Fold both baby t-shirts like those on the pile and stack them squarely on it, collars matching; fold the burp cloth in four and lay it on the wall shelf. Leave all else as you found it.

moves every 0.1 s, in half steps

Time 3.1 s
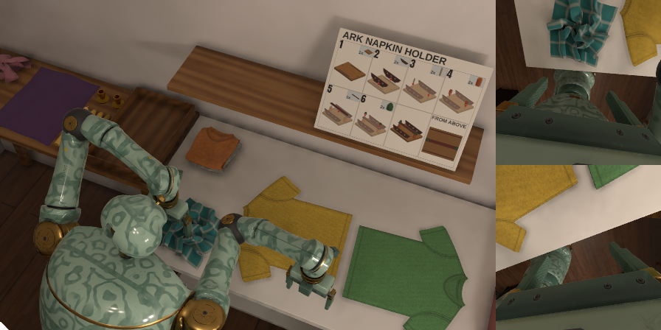C552 R539886437499600500585500447110e486860477 L441864482500600501585500448110e382800522

hold
L487494520504496499500
L470484550509490498500
R498498500 L459478570513486497500
L455478576515484495500e428502508
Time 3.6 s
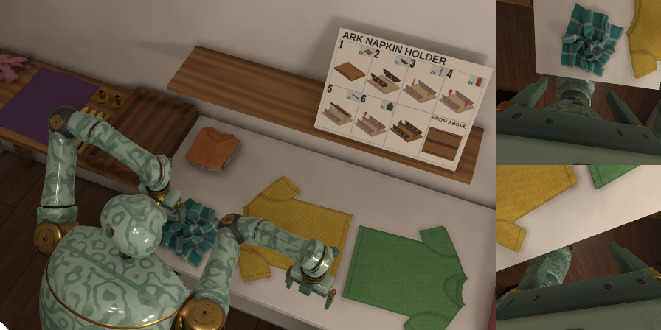C552 R539886437499600500585500447110e486860477 L435861494502600508589502455110e372799523

L455478576515484495500e432518517
L453478577515484497500e433518513
L455478578515484497500e436512503
L455476576517484498500e437508497
L455476576517484498500
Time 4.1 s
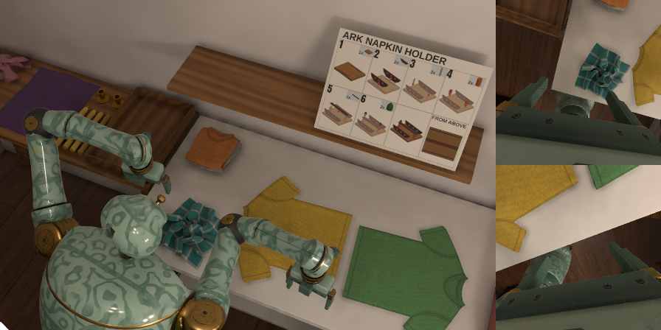C552 R539886437499600500585501447110e486860477 L422855515503598521595504469110e353803525

L453476575515484497500
L453476577515484497500
L455476578517484498500e453530505
L455476578517484498500e459534507
L455476578515484497500
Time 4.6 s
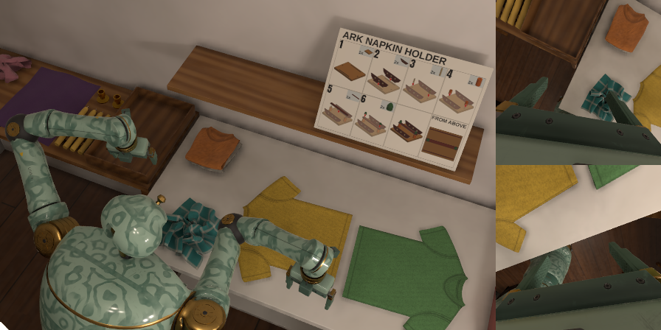C552 R539886437499600500585501447110e486860477 L411850534502594533598504483110e339810525

L455474576515484495500
L453474575517484496500
L453476577517484498500
L455476578517484498500
L455474578517484498500
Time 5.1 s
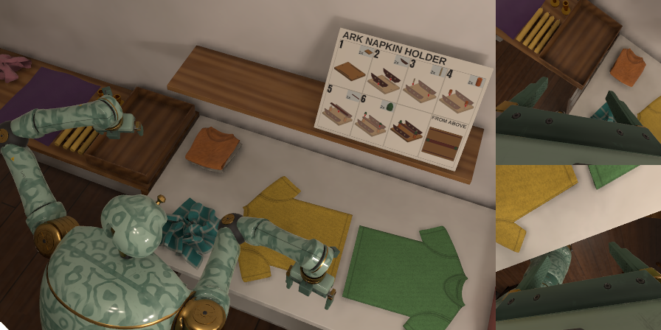C552 R539886437499600500585500447110e486860477 L397843557499588547600501499110e330815524

L453474575515484497500
L464482555511488496500
L484490525
L497496505
hold
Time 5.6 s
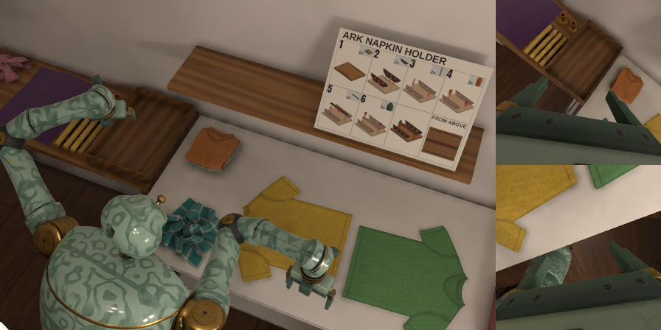C552 R539886437499600500585500447110e486860477 L391840566497585552600500506110e327819524

hold
L522510495500504502500
L556528489496512501500
L577540486494516501500
L583542487494518501500
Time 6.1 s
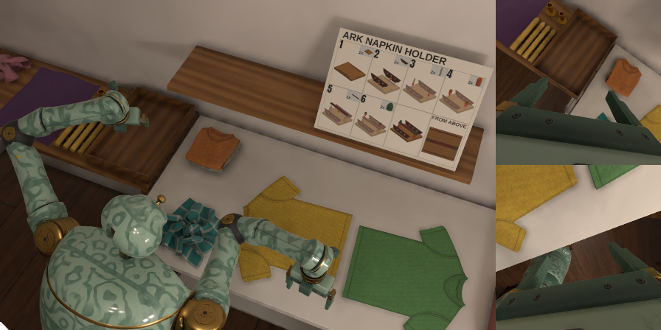C552 R539886437499600500585500447110e486860477 L404846564500587550600501497110e333818527

L582542485491518502500
L582542485492518500500
L584542485492520500500e561516529
L584544485492520500500
L584544485494518501500
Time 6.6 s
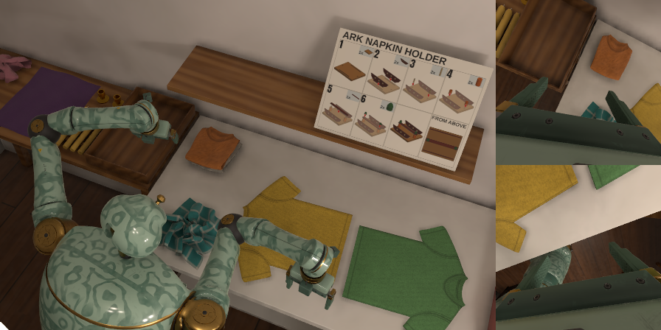C552 R539886437500600500585500447110e486860476 L426858561507590542598502480110e350820534

L582542485494518501500
L582542485492518500500
L582542485492518498500
L584540485494518499500
L584540485494520501500
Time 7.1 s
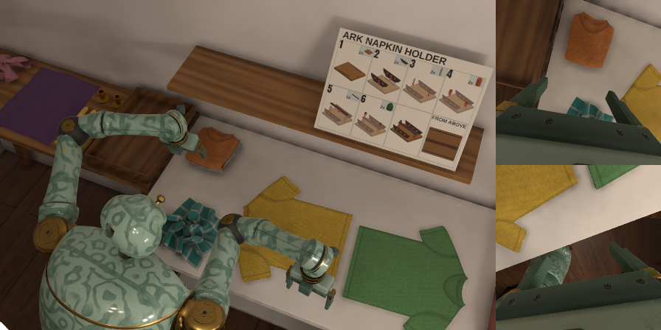C552 R539886437500600500585500447110e486860476 L449870557512593534593502464110e369825538

L561530488494514501500
L526514494
L505500497500502498500
hold
hold
hold
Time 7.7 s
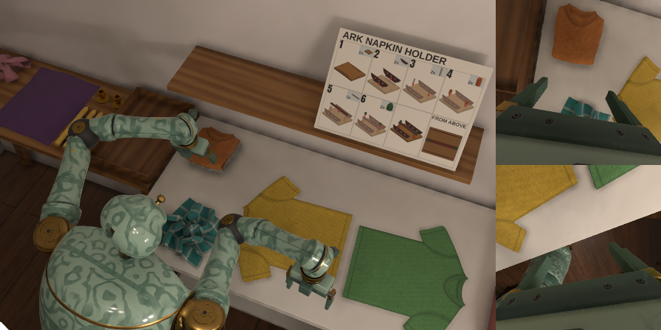C552 R539886437499600500585500447110e486860476 L455873556513594532592501460110e376828538

hold
hold
L498498500
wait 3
R500498498
R501496496499498498500
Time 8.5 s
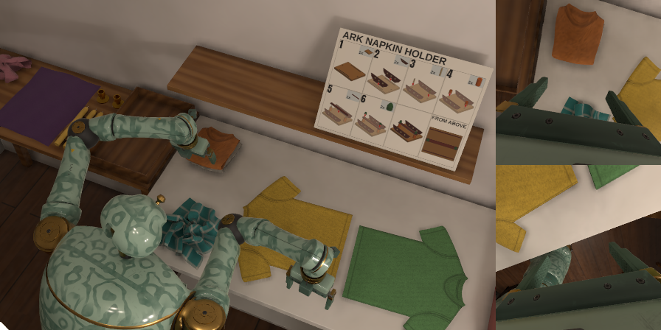C552 R539886437500600500585500447110e486860476 L455873556513594532592501460110e375828538

R504492491497496497500
R510488486495496497500
R515484481491494494500
R518480476488490491500
R521474472484488488500
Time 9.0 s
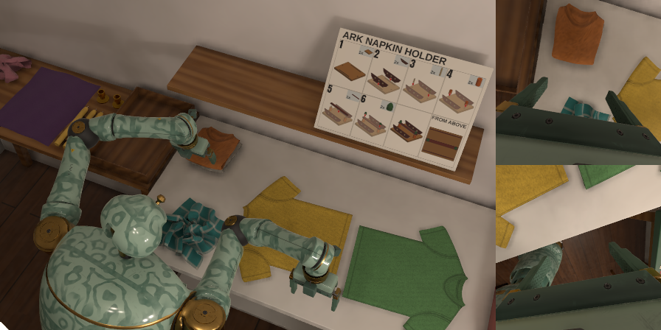C552 R543881432506599492588491454110e489861476 L455873556513594532592501460110e375828538

R524468467482486488500e525518491
R526460461478484489500e529520490
R526454459472484487500e529518489
R525448457468482486500e530520485
R526440453464480487500e533522481
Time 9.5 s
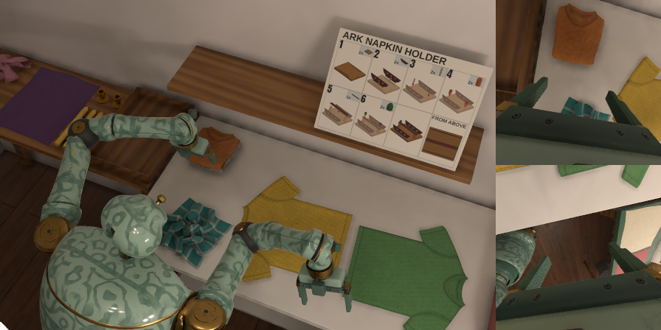C552 R550869422520593470592471473110e496865473 L455873556513594532592501460110e375829539

R524430452458480488500e536524478
R519422453453480489500e539526476
R516414459447480491500e539530472
R511404463440480494500e540530469
R503396470435482497500e541532467
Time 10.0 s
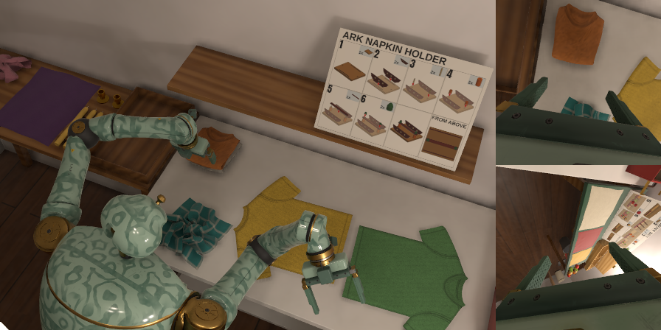C552 R554849412535571439591460505110e506872466 L455873556513594532592501460110e375828538

R496390483428486499500e542534463
R488386499423490502500e541536456
R480384516417492505500e543536451
R469386536412498508500e542538446
R461394559407506511500e541536442
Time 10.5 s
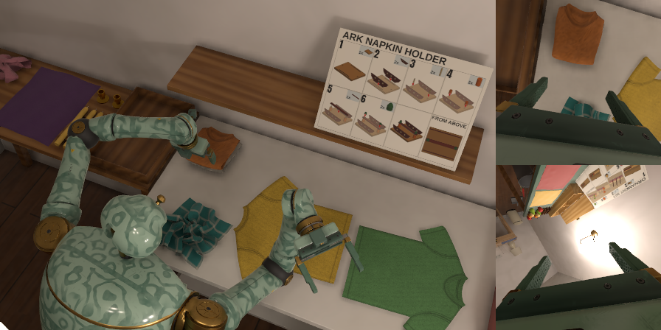C552 R549815415540508409591485538110e517880455 L455873556513594532592501460110e375828538

R454404580405514508500e542534434
R445422594408522497500e549528425
R439448590421526477500e556518411
R440474570439520455500e563504398
R442494552451510439500e563488392
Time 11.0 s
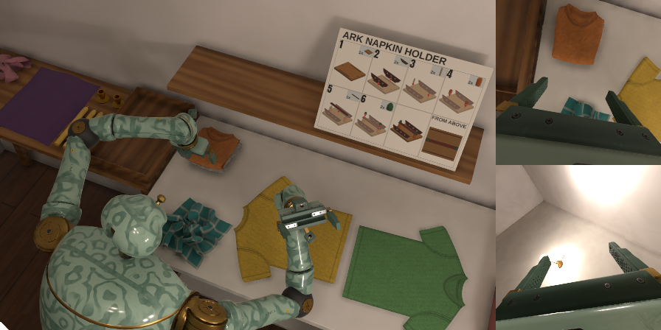C552 R535800436519444419596494526110e531886434 L455873556513594532592501460110e375828539

R445504551449504437500e557476388
R441508566435508443500e550466386
R434512595417522453500e542454385
R438528623404538461500e533446389
R455558637401548466500e523444394
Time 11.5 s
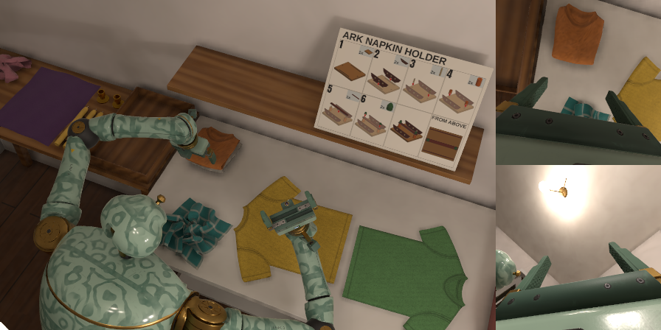C552 R518806463471406485591468526110e543876405 L455873556513594532592501460110e375828538

R482596637399552468500e514444397
R510626624398550472500e505442400
R535632603404546479500e498446415
R551610586415540486500e495456441
R560572578429532495500e499466471
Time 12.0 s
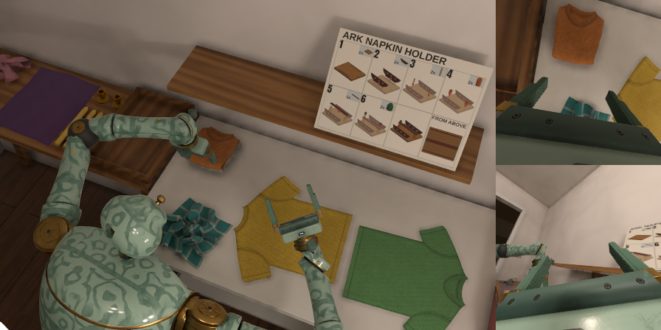C552 R525836493466438571593468516110e544863383 L455873556513594532592501460110e375828538

R560536574439526506500
R558512567446520512500
R554504556451518517500
R553506546452518521500
R549508536452518521500
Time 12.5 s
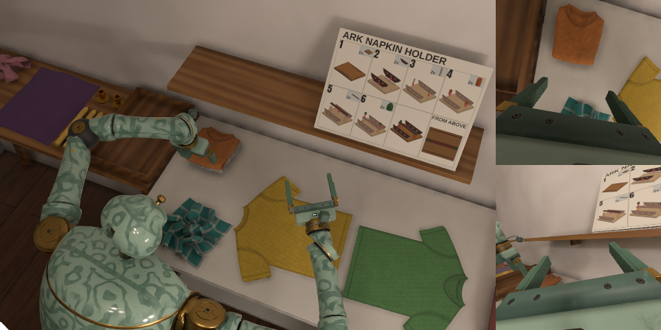C552 R540840509487475596599488510110e545858383 L455873556513594532592501460110e375828538

R543508525452516521500
R536508513453514524500
R531510501455514524500
R522512493458512523500
R516510485458512521500
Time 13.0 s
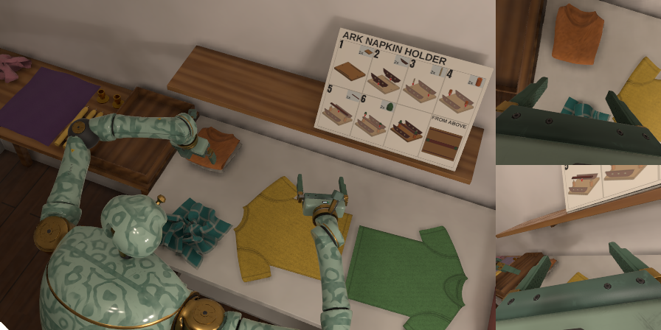C552 R548844511500516599599511498110e546853386 L455873556513594532592501460110e375828538

R509508478458510519500
R505506470461508517500
R502506466461508515500
R497504460462508512500
R494500457465506510500
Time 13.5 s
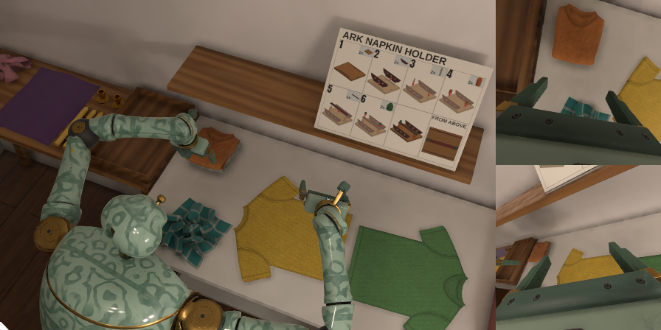C552 R549846502503550587596522484110e546847387 L455873556513594532592501460110e375828538

R495498453467506509500
R495496452470506505500
R495494452470504503500
R497490452471504501500
R497490452473504500500
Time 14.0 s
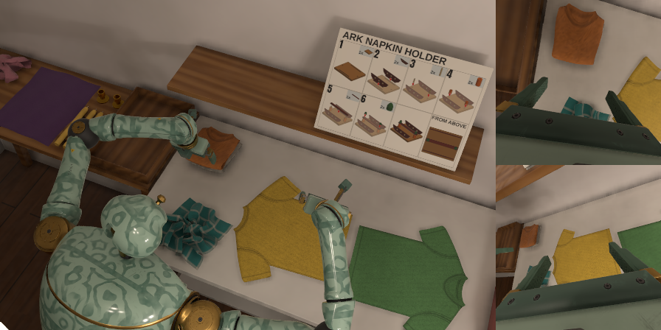C552 R548844489504571570594520473110e546842388 L455873556513594532592501460110e375828539

R499492452476502498500
R505494452478502497500
R509496453479504495500
R513502456479504495500
R517508457478504497500
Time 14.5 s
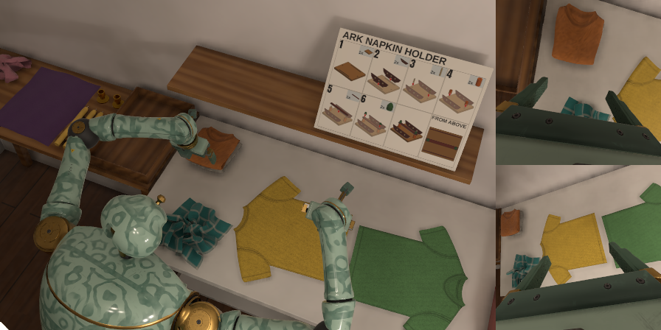C552 R551844476509584554594511467110e545839387 L455873556513594532592501460110e375828539

R522514458480506497500
R524518460482506496500
R523518462482506496500
R520516466484504498500
R517514471486504499500
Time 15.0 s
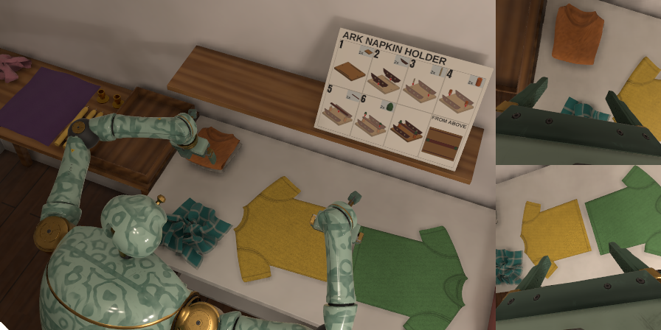C552 R557849466513591540592503462110e545839384 L455873556513594532592501460110e375828539

R514512477488504497500
R510510482492502498500
R507506487494502499500
hold
R500498498500500500500
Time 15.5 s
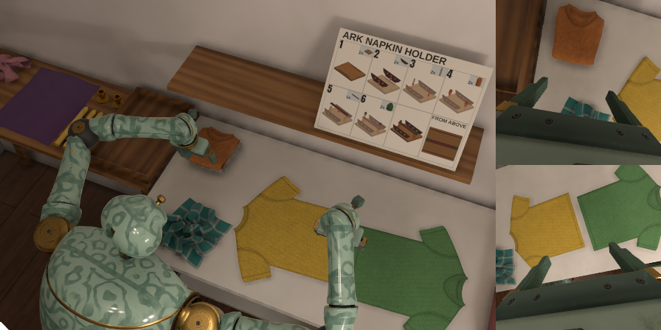C552 R559850463515593534592500460110e545839384 L455873556513594532592501460110e375828538

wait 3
R498500500
hold
hold
R496498499 B500499500
B500498500
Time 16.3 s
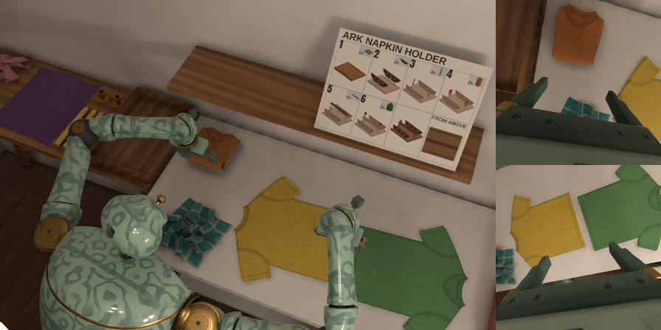C552 R559850463515593534592500460110e545839383 L455873556513594532592501460110e376828538

R496498499 B500497501
R494500501 B500497501
R491500502 B501496501
R489498502 B501495501
R491498502 B500494501
